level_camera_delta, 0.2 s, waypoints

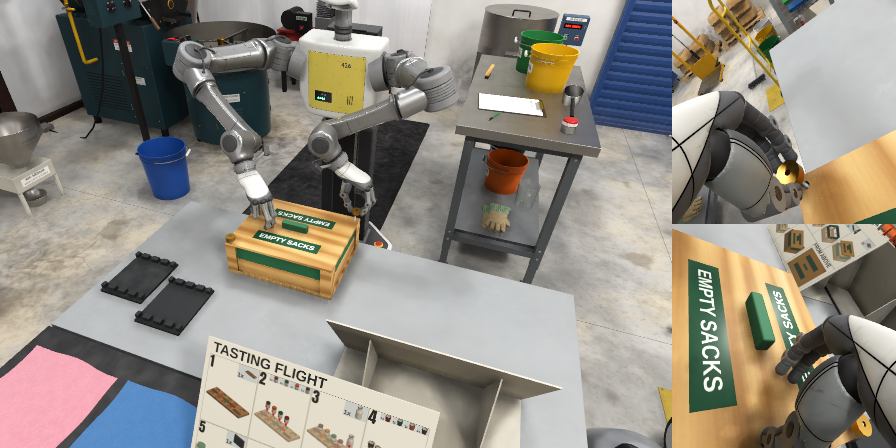R -198 789 1077, 1 100 -1, 53 -1 -85, 55, tips 13 15 134, 26 86 135, 7 87 135, -11 43 71. L 81 766 1101, 1 100 -1, -97 2 24, 19, tips 16 -33 134, 25 -69 135, 7 -67 135, -11 -47 60. Base. Camera 918, 1 60 80, 100 -2 0

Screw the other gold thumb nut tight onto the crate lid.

R499501499499500500501t500500501i500500500m500501500r500500500 L500500500500500500485t496483495i499509497m499507497r500501500 B500500500
